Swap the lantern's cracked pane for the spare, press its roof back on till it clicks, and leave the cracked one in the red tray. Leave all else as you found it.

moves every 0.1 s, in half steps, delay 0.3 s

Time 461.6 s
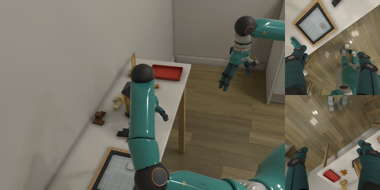C541 R578673468501600500417501445126t500425646i512574647m488574647e648640473 L487678413500600499583500556126t500575645i512426647m488426647e490654347

hold
R500494500 L501494498
R501480498e498490503 L501480498e501484498
R503462495502500501500e498476503 L502462497502500501500e505464496
R503448495e498464499 L504448498e508454495
R502442497502500501500e495460492 L504440498502500501500e509450501
R501446498e499456490 L501446498e508452498
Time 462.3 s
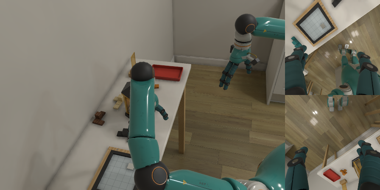C541 R579668467500600500417501445126t500425646i512574647m488574647e647637473 L487673412500600500583500556126t500575645i512426647m488426647e490650347

R502452497e503456488 L501452498502500501500e508454495
R501456498502500501500e503456488 L501456498e507456497
R501456498e505454484 L501456498e508456498
R501458498e504454482 L501458498e509456496
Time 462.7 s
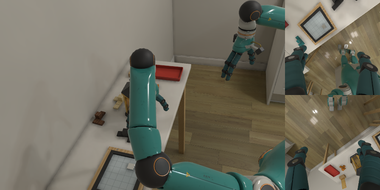C541 R579658467500600501417500445126t500425646i512574647m488574647e647631472 L487663412499600501583500556126t500575645i512426647m488426647e492642347

R500462500e502456478 L500462500e512458500
R496468502e499462478 L498468503e513462501
R496482507498500499500e497470479 L496482507498500499500e513468506
R494496510497500498500e495484485 L495498508497500498500e512478507
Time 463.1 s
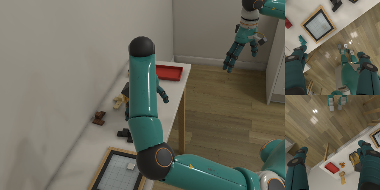C541 R580648466499600502417501445126t500425646i512574647m488574647e648621469 L488653411499600501583500556126t500575645i512426647m488426647e494632346

R494512510495500497500 L495512508
L497508505498500499500
hold
L502492497
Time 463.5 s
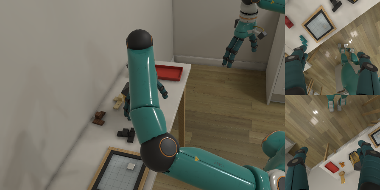C541 R579645467501600500416501445126t500425646i512574647m488574647e647614464 L487650412500600499583500556126t500575645i512426647m488426647e497625347

hold
B502499502
R499498502 B507495510
B515491520
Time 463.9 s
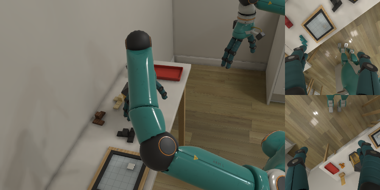C541 R578645468501600499417500445126t500425646i512574647m488574647e647615465 L487651413500600499583500556126t500575645i512426647m488426647e497625348

B523486531
B531481541
B537477551
B543474559
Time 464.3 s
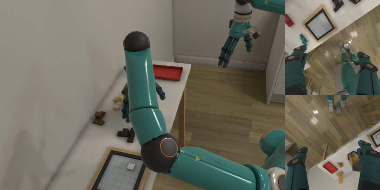C541 R573645472501600500420500440126t500425646i512574647m488574647e641615473 L484650412500600499580500560126t500575645i512426647m488426647e497625348

B549472565
R499500501 B553470570
B556468575
B558467578
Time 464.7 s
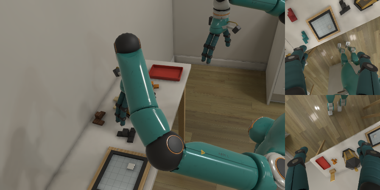C541 R554645484501600500431500428126t500425646i512574647m488574647e621615496 L477650409500600499568500573126t500575645i512426647m488426647e501625348

B559467579
B559468578
B557468575
B554469572
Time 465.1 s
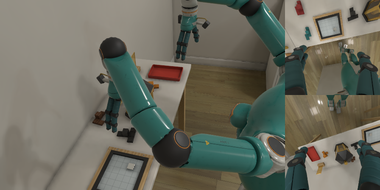C541 R525645494501600500449500414126t500425646i512574647m488574647e588615521 L467650404500600499550500587126t500575645i512426647m488426647e504625350

B550471568
B545474561
B539477553
B532481544
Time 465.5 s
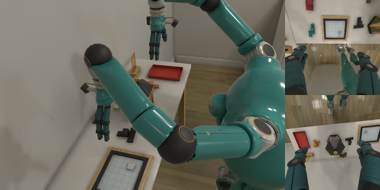C541 R499646498501600500467500406126t500425646i512574647m488574647e560615534 L460651398501600499532500595126t500575645i512426647m488426647e507625352

B525485534
B517489524
B510494514
hold
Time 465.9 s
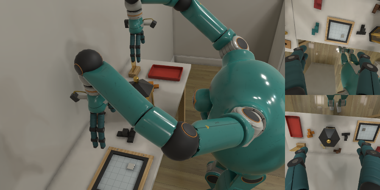C541 R479646497501600500482500402126t500425646i512574647m488574647e532615542 L455651392501600500518500598126t500575645i512426647m488426647e509625354

hold
hold
hold
hold
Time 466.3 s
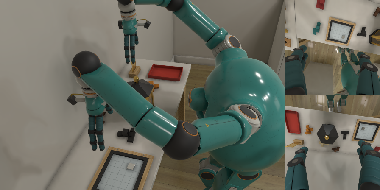C541 R475645495501600500485500401126t500425646i512574647m488574647e523615544 L454650390501600500514500599126t500575645i512426647m488426647e509625354

hold
hold
hold
hold
